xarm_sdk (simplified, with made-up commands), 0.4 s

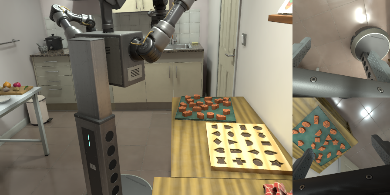R 364 -139 1279, 0 0 -100, 0 100 0, 110. L 374 518 1095, 0 0 -100, 0 -100 0, 110. Base. Camera -924 -1005 1433, 74 58 -34, 60 -80 -5
right.set_servo_cartesian([363.7, -139.2, 1279.0, 179.9, -0.1, 179.9])
right.set_gripper_position(850)
left.set_servo_cartesian([373.5, 517.6, 1095.0, 179.9, 0.2, 0.0])
left.set_gripper_position(850)
base.move(0.0, 0.0, 0.0)

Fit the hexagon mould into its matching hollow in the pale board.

right.set_servo_cartesian([359.9, -140.1, 1280.0, 179.9, 0.1, 179.9])
left.set_servo_cartesian([370.9, 517.0, 1096.5, 180.0, 0.0, 0.0])
base.move(72.2, -2.0, -3.3)
